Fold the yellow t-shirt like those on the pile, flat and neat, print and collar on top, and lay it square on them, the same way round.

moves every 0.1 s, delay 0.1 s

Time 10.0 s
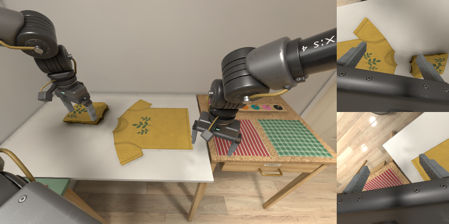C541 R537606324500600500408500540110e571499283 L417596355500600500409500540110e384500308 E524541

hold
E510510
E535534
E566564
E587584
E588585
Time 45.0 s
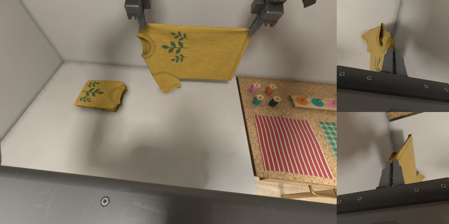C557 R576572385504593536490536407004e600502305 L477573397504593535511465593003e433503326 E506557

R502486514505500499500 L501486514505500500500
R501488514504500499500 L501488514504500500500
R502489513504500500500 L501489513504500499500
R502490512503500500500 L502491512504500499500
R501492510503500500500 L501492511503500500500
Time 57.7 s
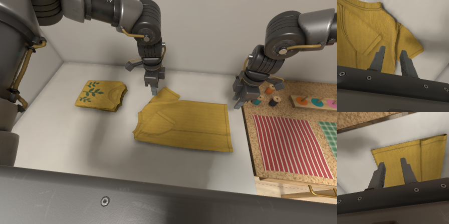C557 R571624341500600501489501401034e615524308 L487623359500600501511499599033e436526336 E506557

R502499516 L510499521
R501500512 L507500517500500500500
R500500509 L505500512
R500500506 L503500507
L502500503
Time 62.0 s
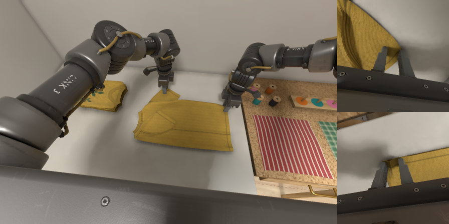C557 R572653354500600500488500401025e607548317 L496652383501600500511500599025e464558335 E506557

R500501501500500500495 L500502499500500500495
hold
hold
hold
R500501500500500500495 L500502500499500501496
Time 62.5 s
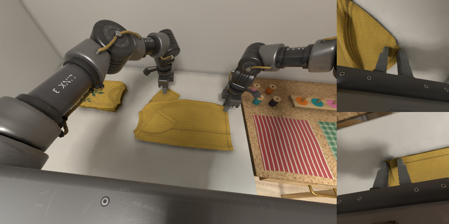C557 R572653354500600500488500401020e607548317 L496652383501600500511500599020e463557335 E506557

hold
R500501501 L500502500500500500500
hold
hold
hold
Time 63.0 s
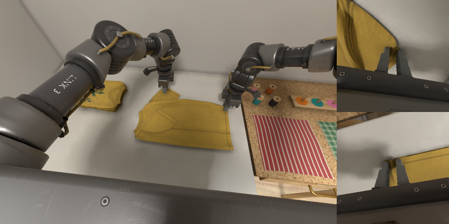C557 R572653354500600500488500401015e606548317 L496652383500600500511500599016e464558335 E506557

R500501500500500500495 L500501500500500500494
hold
hold
hold
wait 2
R500501501500500500495 L500502500500500500495
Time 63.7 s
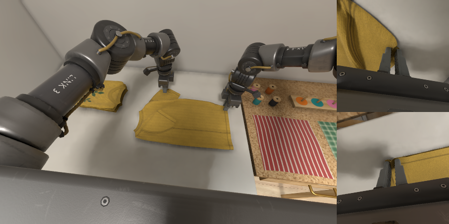C557 R572653354500600500488500401011e606548317 L496652383500600500511500599010e463558335 E506557

R500501501500500500495 L500502500500500500495
hold
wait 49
R500500500 L500500500
L500498499
R500498500501500500500 L500495499501500500500
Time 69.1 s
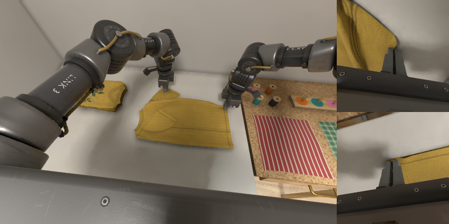C557 R572652354500600500488500401004e606548317 L496652383500600500511500599002e463557335 E506557

R500496500502500500500 L499490498
R500494499503500500500 L499485498502500500500
R500493498503500500500 L499482496503500500500
R500492498504500500500 L499480494504500500500
R500492498504500500500 L498478492504500499500
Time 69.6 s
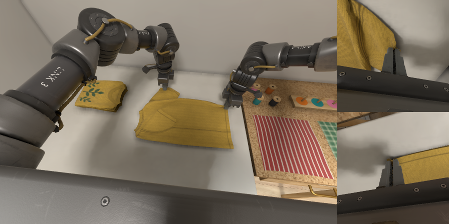C557 R572650353500600504488504401004e608546316 L496646381500600504511496599002e458552337 E506557

R500492497505500499500 L498477490505500499500
R500492496506500499500 L498476487505500499500
R500492495506500499500 L497475483505500499500
R499493494506500499500 L497475480505500499500
R499494493506500499500 L496476476505500500500
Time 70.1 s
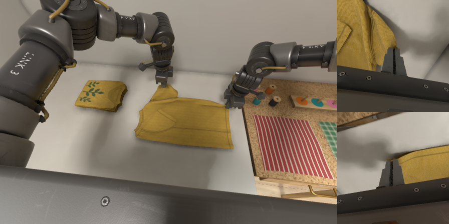C557 R572646352501599513488513402004e613544313 L495634375502599513511487599002e446541338 E506557

R499495492506500499500 L495478473505500500500
R499495491506500500500 L495481471504500500500e484480497
R499496491506500500500 L496484470504500499500
R499497492507500499500 L496489470505500499500
R499499492507500499500 L496495471505500499500
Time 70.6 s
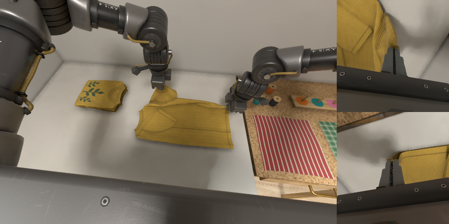C557 R572643348502597524488524404004e616542311 L493624361503598522511478597002e437531337 E506557

R499501492507500499500 L495502472505500500500
R499502492508500499500e502502499 L496508472505500500500
R500502493508500499500e501503500 L497514471505500500500
R499503493508500499500e500503500 L496516472506500500500
R499504493508500499500e500508501 L496518473506500499500
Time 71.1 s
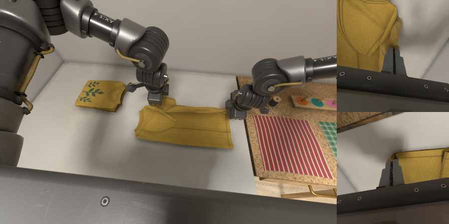C557 R571644344504593537489537408004e618543310 L491627347504595531511468594002e436531337 E506557

R499504493508500499500e499509502 L496519474505500499500
R499503494508500499500e501511500 L497519477505500500500e523507500
R499503495507500499500e502513500 L497519479504500500500e531501497
R500503495506500499500e503515499 L498517482504500500500e529504497
R500504495505500500500e503515498 L498517484504500500500e525512499
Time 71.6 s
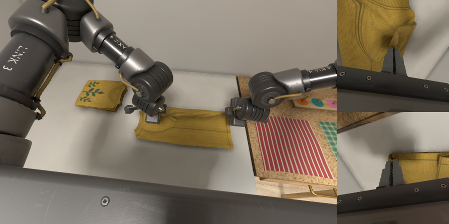C557 R571646341506587549490549413004e618548310 L489636335505592540510460591002e447535337 E506557

R499504497504500500500e501512499 L498517486503500500500e523517499
R499503498504500499500 L498516489503500500500e520516498
R500503498504500499500 L498514490502500500500
R500503498 L498512492502500500500
R500502498502500500500 L499509493502500500500e515509497
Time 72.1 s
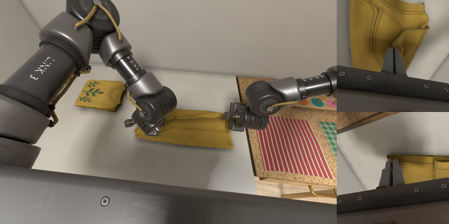C557 R571648339506583555490555417004e618553310 L488644329505589544510455589002e458542336 E506557

R500502499502500500500 L500507495e515501496
L499505497501500500500e513497496
R500501499 L499503499e510497497
L500501499e506497498
hold
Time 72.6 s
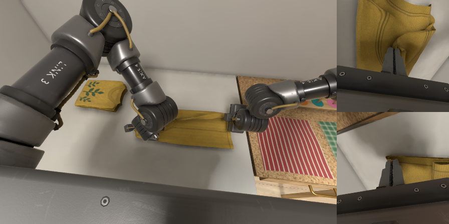C557 R571648339506582557490557418004e618555310 L488647327505588546510453588002e464544335 E506557

hold
L500499499
L500499497
L500497495499500500500
L501496493497500500500
L501495492497500500500
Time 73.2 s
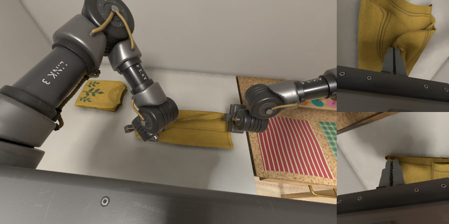C557 R571648339506582556490557418004e618555310 L488647326505589546510454588002e466543334 E506557

L501496492497500500500
L501496493497500500500
L501496494
L500497496498500500500
L500499497
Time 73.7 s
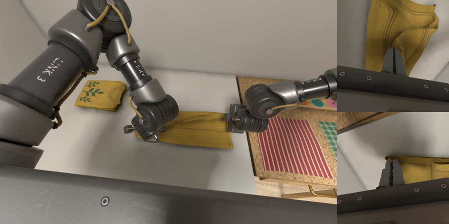C557 R571648339506582556490557418004e618555310 L489644322505591541510458590002e465540334 E506557

hold
L501500499
hold
hold
hold
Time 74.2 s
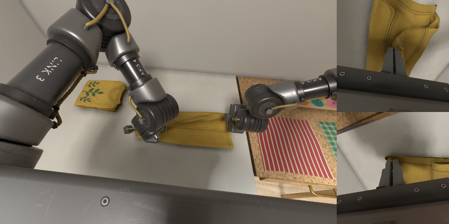C557 R571648339506582556490557418004e618555310 L489644321505591540510460591002e465540334 E506557

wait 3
L499501501
L498502502501500500500
L496504504
L495505505502500500500
L495505507502500500500
L496505506502500500500
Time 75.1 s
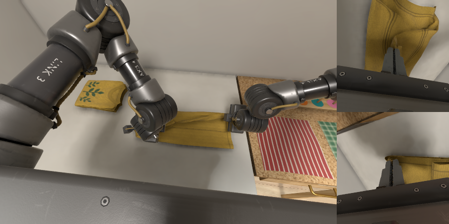C557 R571648339506582556490557418004e618555310 L488646323505591541510458590002e464542335 E506557

L497504504
L498503503501500500500
hold
hold
hold
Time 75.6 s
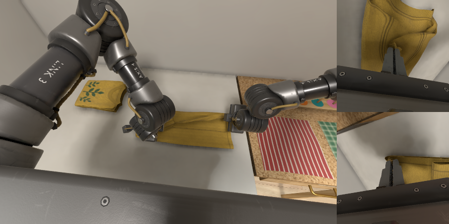C557 R571648339506582556490557418004e618555310 L486647325505590543510456589002e462544335 E506557

R500499500499500500506 L499499499499500500507
R500498499498500500516 L499499498498500500514
R500497499497500500500 L499498498
R499497499497500500511 L500498498498500500513
R500497499497500501500
R500497499496500501510 L500499499498500501508
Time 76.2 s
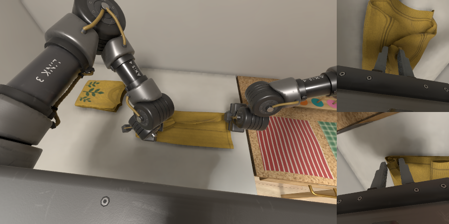C557 R570648338506584554490554416031e618553310 L486647324505591541510458590024e460543336 E506557

R500497499496500500500 L500499498498500501500
R499497498496500500510 L500498498498500500508
R499498498497500500500 L499498499498500500500
R500498499497500500500 L499498499498500500500
hold
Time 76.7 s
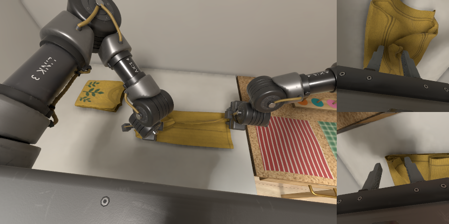C557 R570646338506588548490548413051e619550310 L486646324504592538510462592040e458542336 E506557

R500499500
hold
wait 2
R500497500 L500498500499500500500
R500494501 L500497500
R500490502 L500494500497500500500
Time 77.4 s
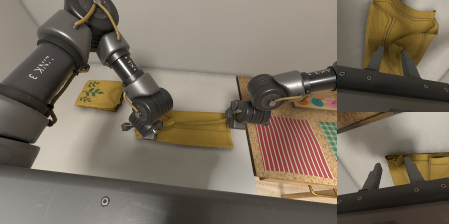C557 R570646338506588547490547412051e619549310 L486646323504593537510463592040e457541336 E506557

R500488503 L499491500496500501500
R499487504 L499489501495500501500
R499488504500500500484 L499489501495500500500
R499491504 L499489502495500500500
R500494504500500500468 L498489502495500501500
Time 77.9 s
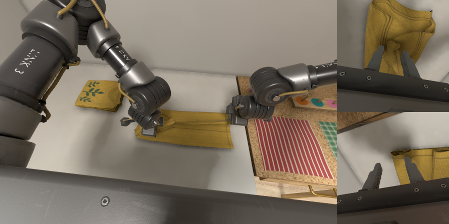C557 R570640339506588547490547412051e618545310 L486641324504595531511469595040e451537337 E506557

R500498503 L498489502495500501500
R500501503500500500478 L498489503495500500500e487487498
R499503503 L498490505495500500500
R499505503 L497490508494500501500
R499507503 L496490510494500501500
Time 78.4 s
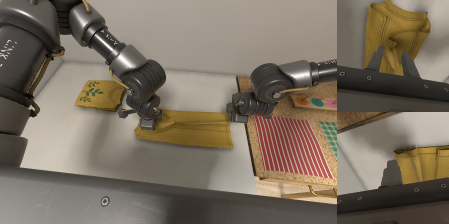C557 R570639341506588547490547412000e618544310 L485636325503597522511478597040e443530337 E506557

R499508502 L495490511494500501500
R499508500 L494489512494500500500
R500508497 L493489513494500500500
R499508494 L491489514493500501500
R499507491e498504502 L491490515493500501500
